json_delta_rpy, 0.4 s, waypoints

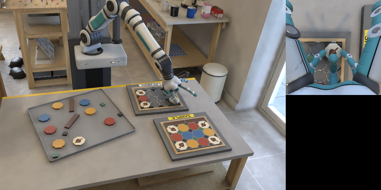R 570 411 64, 2 41 -91, 56 -76 -33, 98, tips 0 -119 127, 111 -36 130, 16 27 149, 12 -17 93, -31 -8 149. Base. Camera 1738 -170 969, -78 25 -58, 27 96 6

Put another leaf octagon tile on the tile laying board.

{"arm": {"position": {"x": 1.9, "y": 2.6, "z": -12.0}, "grip": 0.52, "thumb": {"thumb_x": 0.0, "thumb_y": 0.3, "thumb_z": 0.2}, "index": {"index_x": 0.3, "index_y": -0.1, "index_z": -0.3}, "middle": {"middle_x": -12.9, "middle_y": -11.7, "middle_z": -6.7}, "ring": {"ring_x": -0.1, "ring_y": 0.1, "ring_z": 0.0}, "little": {"little_x": 15.0, "little_y": 9.1, "little_z": -6.7}}, "base": {"forward": -0.3, "left": 0.6, "turn_left": 0.0}}
